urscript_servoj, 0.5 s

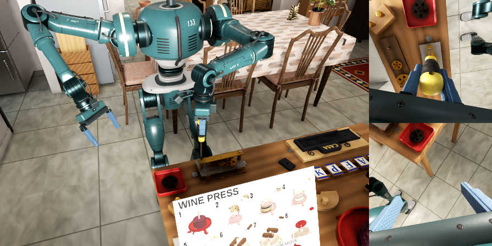R joints 7 110 -42 127 -72 22 -33, 339 -351 177, 36 37 -86, 71 -71 -1, 110. L joints 93 9 -94 77 93 -88 135, 490 -10 245, 0 2 -100, -92 38 1, 33. Torso joints 438. Base. Camera 1154 -261 816, -76 21 -61, 28 96 -1
servoj([0.1145, 1.9192, -0.7306, 2.2169, -1.2584, 0.3906, -0.5803]) # right
rq_move(0) # right
servoj([1.6186, 0.1514, -1.6391, 1.3358, 1.6279, -1.5423, 2.3618]) # left
rq_move(179) # left
set_torso([0.438])
set_base([0.000, 0.000, 0.0000])

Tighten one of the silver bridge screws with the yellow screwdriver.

servoj([0.1103, 1.9151, -0.7270, 2.2142, -1.2634, 0.3914, -0.5765]) # right
servoj([1.6088, 0.1500, -1.6540, 1.3324, 1.6229, -1.5236, 2.2710]) # left
rq_move(255) # left
set_base([0.000, 0.000, 0.0001])
